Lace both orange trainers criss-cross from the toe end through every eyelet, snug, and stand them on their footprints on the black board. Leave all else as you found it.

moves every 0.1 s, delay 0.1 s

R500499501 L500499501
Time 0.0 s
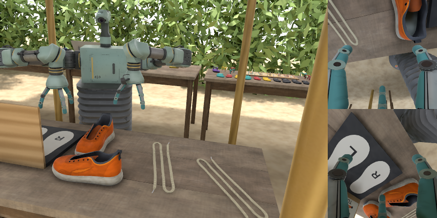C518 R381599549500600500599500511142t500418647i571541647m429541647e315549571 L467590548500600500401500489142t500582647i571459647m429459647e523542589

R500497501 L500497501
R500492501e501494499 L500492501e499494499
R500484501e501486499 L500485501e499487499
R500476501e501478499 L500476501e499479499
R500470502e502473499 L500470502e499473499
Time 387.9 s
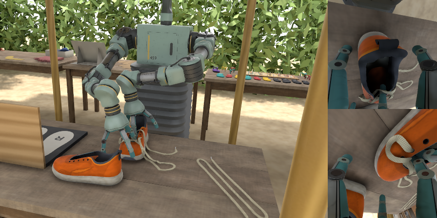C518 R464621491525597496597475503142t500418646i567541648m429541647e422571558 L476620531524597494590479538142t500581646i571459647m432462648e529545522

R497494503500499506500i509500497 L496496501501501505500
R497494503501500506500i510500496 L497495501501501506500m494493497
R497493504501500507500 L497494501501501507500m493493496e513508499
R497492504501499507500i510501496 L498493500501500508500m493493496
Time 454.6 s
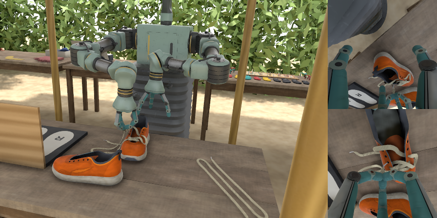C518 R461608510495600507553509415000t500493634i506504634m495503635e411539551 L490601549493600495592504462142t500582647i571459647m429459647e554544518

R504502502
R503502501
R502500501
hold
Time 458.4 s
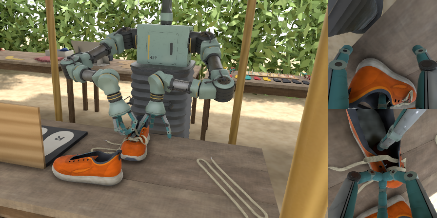C518 R465615512533594492543477413000t500493634i506504634m495503635e395556566 L491622538493600495592504461142t500582647i571459647m429459646e564564526

L500488501
L501484501
L501482500
L501482500e499490495
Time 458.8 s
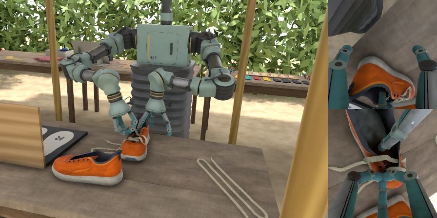C518 R465615512533594492543477413000t500493634i506504634m495503635e395556566 L491619538493600494592504461142t500582647i571459647m428459646e563562525

L500482501
L500482501
L500481501m501500501
L500477501
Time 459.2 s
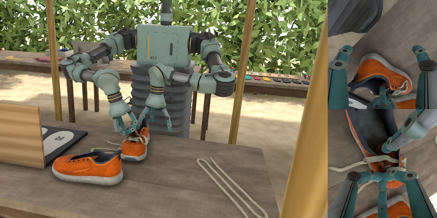C518 R465615512533594492543477413000t500493634i506504634m495503635e395556566 L492613538493600495592504461142t500582647i571459647m427459646e563558523

L500474503
L500474511500501500500m501500500
L500478521500503500500
L500481529500504500500
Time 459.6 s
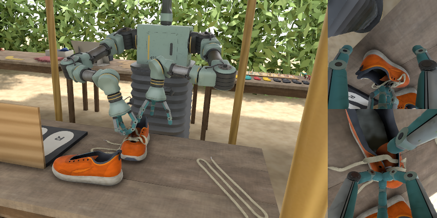C518 R465615512533594492543477413000t500493634i506504634m495503635e395556566 L491605539493600495592504460142t500582647i571459647m429459647e562550520

L500483529500504500500e489489496
L501488521500503500500
L501494512
hold
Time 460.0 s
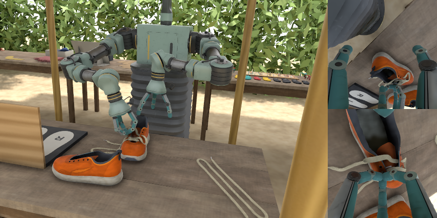C518 R465615513533594492543477413000t500493634i506504634m495503635e395556566 L492600548493600495590504457142t500582647i571459647m429459647e558546519

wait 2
R500498501t500505496i493496495m506496494
R500497501t500500497i499499497m500499496
Rt500494498i505502498m494503497
Rt500492499i507504499m492504498
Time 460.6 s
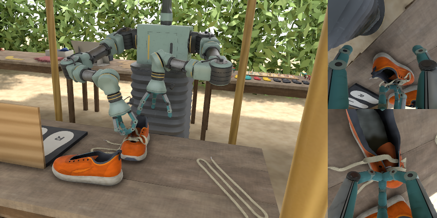C518 R465615512533594492543477413000t500492633i507504633m494504634e395556566 L492600548493600495590504456142t500582647i571459647m429459647e557545519

R500498500t500493500m494503500
R499497500
R498494500t500499500
R496491500
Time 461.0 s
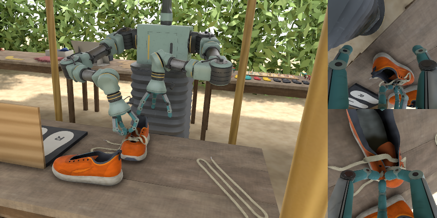C518 R465614512533594492543477413014t500485632i513507632m487507632e395556566 L492600548493600495590504456142t500582647i571459647m429459647e557545519

R496489500
R495487500
R495481500
R495475498
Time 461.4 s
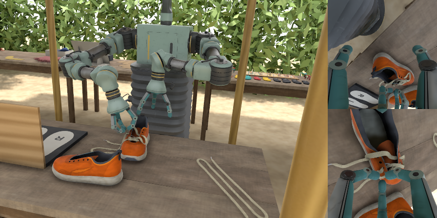C518 R463611512533594492543477413014t500485632i513508633m487507633e393554566 L492600548493600495590504456142t500582647i571459647m429459647e557545519

R495470497
R496471497
R497478498
hold
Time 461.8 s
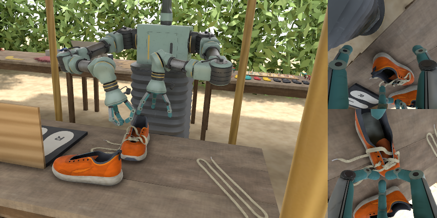C518 R461602511533594492543477413014t500485632i513508633m487507633e392548565 L492600548493600495590504456142t500582647i571459647m429459647e557545519

hold
hold
hold
Rt500492500i507504500m492505500
Rt500483500i514508500m485509500
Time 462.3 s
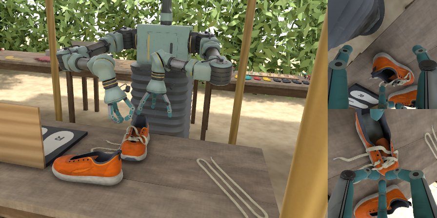C518 R461600511533594492543477413015t500485632i514508632m487507633e391546565 L492600548493600495590504456142t500582647i571459647m429459647e557545519

Rt500482505i520512510m479512510
Rt500479513i520512513m480511513
Rt500477512i522513511m478513511
Rt500473507i524514505m476514505
